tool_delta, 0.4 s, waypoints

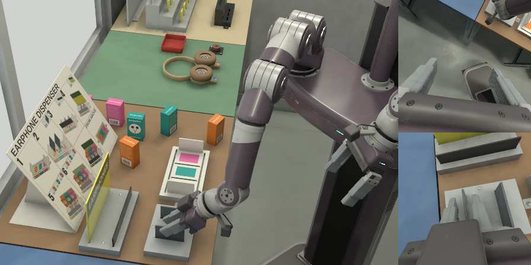R -31 1064 923, -70 71 11, 15 0 99, 28. L 347 794 827, -43 90 -6, -15 0 99, 94. Base. Camera 1958, 3 63 78, 100 -5 0

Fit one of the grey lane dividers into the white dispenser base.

R500499500500500500472 L500500500500500500500 B500500500
